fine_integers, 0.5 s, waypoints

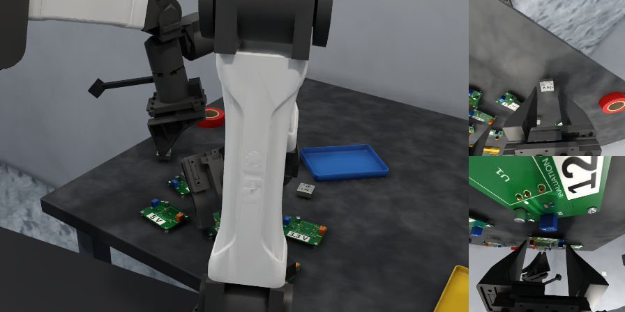R 359 -150 21, 46 62 -64, -80 60 0, 75. L 504 36 31, 9 -19 -98, 91 41 0, 38. Camera -272 -418 520, 81 32 -49, 39 -92 4
35947,-15014,2087,-10397,20618,4876,7480,50369,3557,3117,16039,24889,-1621,3830

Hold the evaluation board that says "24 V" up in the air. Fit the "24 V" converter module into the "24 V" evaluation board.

35927,-15015,1273,-10386,20578,4891,7475,50368,3480,2120,16080,24831,-1675,3822
